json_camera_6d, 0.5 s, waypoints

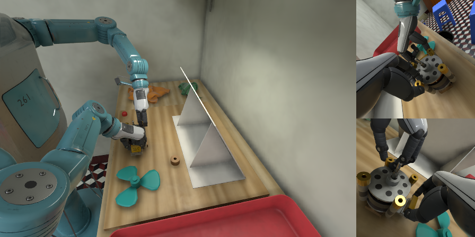R -160 106 652, -6 69 72, 98 -8 16, 18, tips 15 24 124, 15 69 126, 6 45 63. L -147 15 710, 0 80 60, -28 -57 77, 8, tips 15 -35 124, 23 -57 125, 6 -57 125. Base. Camera 547, 1 -80 -60
{"right": {"position": [-0.160, 0.106, 0.652], "rotation": [-0.173, -0.719, 0.674, 0.983, -0.083, 0.164], "gripper": 0.018, "thumb": [0.015, 0.024, 0.124], "index": [0.015, 0.069, 0.126], "middle": [0.006, 0.045, 0.063]}, "left": {"position": [-0.147, 0.015, 0.710], "rotation": [-0.960, 0.168, -0.226, -0.282, -0.572, 0.770], "gripper": 0.008, "thumb": [0.015, -0.035, 0.124], "index": [0.023, -0.057, 0.125], "middle": [0.006, -0.057, 0.125]}, "base": [0.000, 0.000, 0.000]}

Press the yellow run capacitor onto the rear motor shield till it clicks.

{"right": {"position": [-0.160, 0.109, 0.653], "rotation": [-0.173, -0.719, 0.673, 0.983, -0.083, 0.164], "gripper": 0.002, "thumb": [0.019, 0.055, 0.114], "index": [0.020, 0.039, 0.114], "middle": [0.006, 0.045, 0.063]}, "left": {"position": [-0.147, 0.018, 0.713], "rotation": [-0.960, 0.164, -0.229, -0.282, -0.576, 0.768], "gripper": 0.000, "thumb": [0.014, -0.061, 0.113], "index": [0.021, -0.044, 0.120], "middle": [0.005, -0.046, 0.119]}, "base": [0.000, 0.000, 0.000]}
